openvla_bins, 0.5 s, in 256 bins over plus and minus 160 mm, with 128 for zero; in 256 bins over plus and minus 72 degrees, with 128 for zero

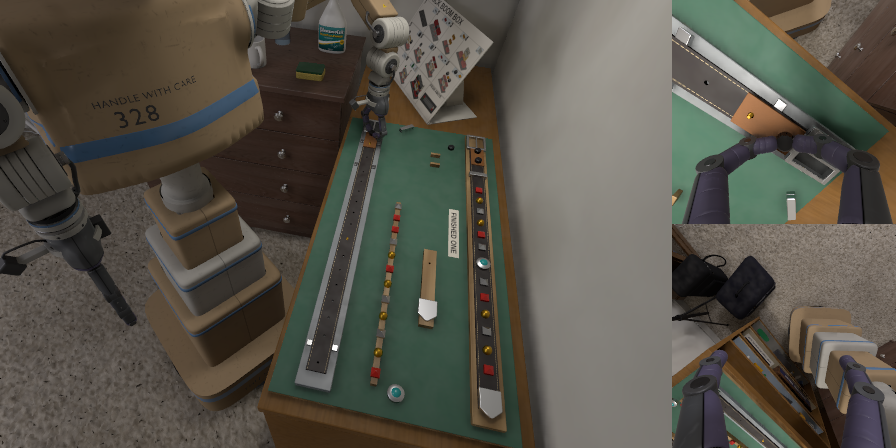R -358 95 613, -4 65 76, -64 -60 48, 126, tips 0 -74 146, 0 74 147. L 112 -274 1189, -4 65 76, -46 -69 56, 13, tips 0 16 129, 0 -14 130. Base. Camera 757, 4 -65 -76

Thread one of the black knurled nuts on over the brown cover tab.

128 128 128 128 128 128 255 128 128 128 128 128 128 127 128 128 124 192 203 0 128 128 128 128 128 128 128 128 128
